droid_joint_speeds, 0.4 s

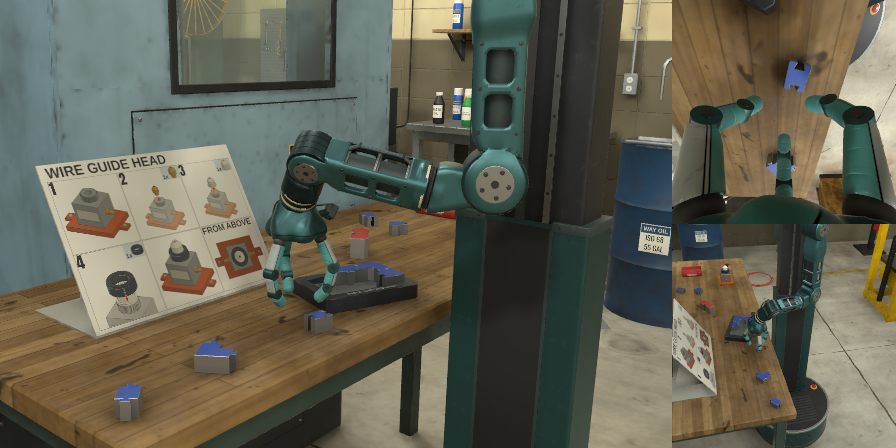R joints 60 -9 111 -34 -80 -123, 165 -273 74, -1 0 -100, 47 88 -1, 58, tips 0 -37 153, 32 19 153, -33 19 153. Torso joints 842. Base. Camera 1013 488 460, -76 -61 -23, -63 78 2

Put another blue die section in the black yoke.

[-0.61, 0.32, -0.37, 0.22, 0.33, -0.46, 0.61, 0.000, 0.000, 0.000, 0.000, 0.000, 0.000, 0.000, 0.000, 0.000, 0.000, 0.000, 0.000, 0.000]
